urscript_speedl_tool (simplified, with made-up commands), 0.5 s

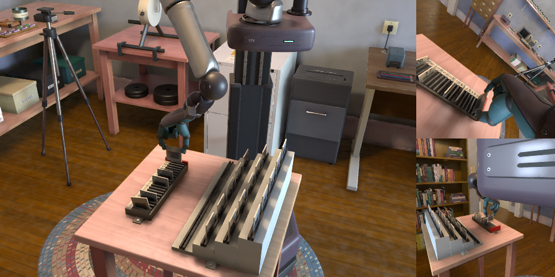R -92 618 991, 0 100 -1, -95 0 31, 29, tips 15 16 124, 15 76 125, 6 44 65, -10 41 58, -21 41 53. Base. Camera 720, 1 51 86, 100 -2 0

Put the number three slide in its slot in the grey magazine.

speedl(in_tool([-0.005, 0.002, 0.033, 0.00, 0.00, 0.02]), a=5)
rq_move(218)
set_thumb([0.002, 0.004, -0.001])
set_index([0.001, -0.003, 0.000])
set_middle([0.000, 0.000, 0.000])
set_ring([0.000, 0.000, 0.000])
set_little([0.000, 0.000, 0.000])
set_base([0.000, 0.000, 0.000])
